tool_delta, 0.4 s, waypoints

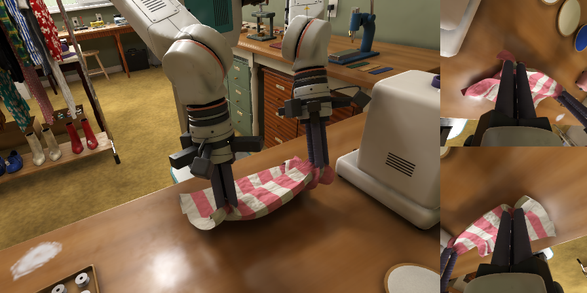R -21 340 348, 8 98 -17, -78 -4 -62, 9. L 172 339 441, 5 89 -46, -27 -43 -86, 9. Camera 1202, -5 54 84, 100 10 0

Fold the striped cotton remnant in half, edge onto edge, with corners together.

R500500499500501500496 L501501498499501500498
